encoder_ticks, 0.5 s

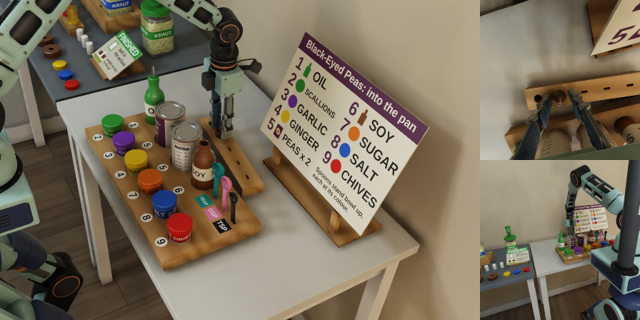R joints -24 50 -28 84 27 52 -12, 599 64 62, 0 0 -100, 0 -100 0, 42. Torso joints 352. Base. Camera 21 -940 951, 41 64 -65, 86 -50 5
1770,2622,1730,3007,2358,2642,1915,42,352,0,0,2048

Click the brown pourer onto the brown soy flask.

1772,2630,1735,3007,2361,2633,1914,14,352,0,0,2048
